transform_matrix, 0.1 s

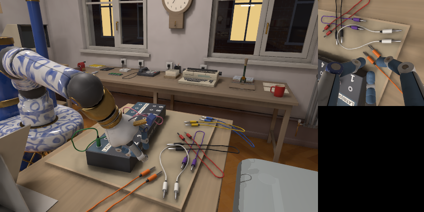R 687 -79 134, 21 51 -84, -9 -84 -53, 25, tips 0 -21 147, 18 10 146, -18 10 146. Base. Camera 983 -508 478, -45 81 -36, 87 49 1
matrix: 0.973 -0.089 0.211 0.687 -0.187 -0.843 0.505 -0.079 0.133 -0.531 -0.837 0.134; gripper: 0.025; thumb: 0.000 -0.021 0.147; index: 0.018 0.010 0.146; middle: -0.018 0.010 0.146
base: 0.000 0.000 0.000

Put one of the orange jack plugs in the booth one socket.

matrix: 0.967 -0.177 0.185 0.689 -0.249 -0.818 0.519 -0.082 0.060 -0.548 -0.834 0.091; middle: -0.018 0.010 0.147
